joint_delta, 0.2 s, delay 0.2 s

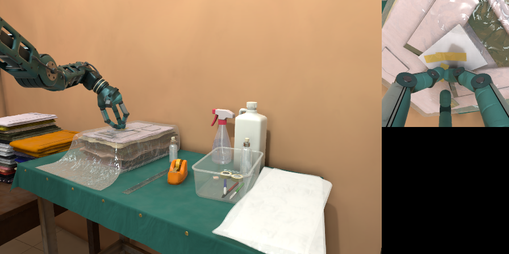R joints -29 55 41 -53 -91 -76, 666 184 131, 32 -9 -94, -28 94 -19, 18, tips 0 -9 153, 4 3 150, -32 19 153. Torso joints 628. Camera -76 -643 351, 81 54 -21, 55 -83 0

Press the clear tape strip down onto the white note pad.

R501503485502507508485t500505498i497498498m500500500
